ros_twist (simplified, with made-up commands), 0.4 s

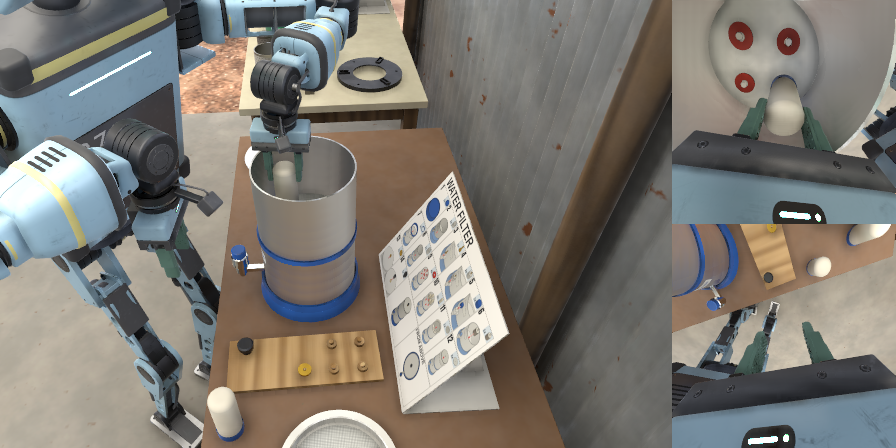R 338 -138 359, -1 1 -100, 49 -87 -1, 50. L 321 177 304, -1 0 -100, -89 -45 0, 47. Base. Camera 846 -478 962, -38 61 -69, 86 52 -1

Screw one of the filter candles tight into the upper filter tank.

right_twist: {linear: {x: 0.000, y: 0.000, z: 0.000}, angular: {x: 0.00, y: 0.00, z: 0.00}}
right_gripper: {position: 0.050}
left_twist: {linear: {x: 0.002, y: 0.000, z: 0.000}, angular: {x: 0.00, y: 0.00, z: 0.00}}
left_gripper: {position: 0.062}
cmd_vel: {linear: {x: 0.000, y: 0.000}, angular: {z: 0.000}}
